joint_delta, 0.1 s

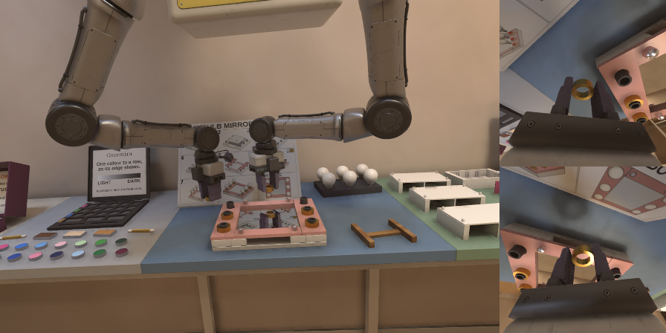R joints 10 15 -71 101 15 -90 42, 230 3 81, 0 0 -100, 49 -87 0, 32. L joints -5 37 -55 114 16 -80 16, 204 177 71, 0 0 -100, -68 -73 0, 33. Torso joints 647. Base. Camera -645 -13 361, 97 7 -24, 6 -100 -8

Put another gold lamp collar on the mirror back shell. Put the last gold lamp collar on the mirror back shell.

R500561475552512514438468 L512462450517465456466467 B500500500
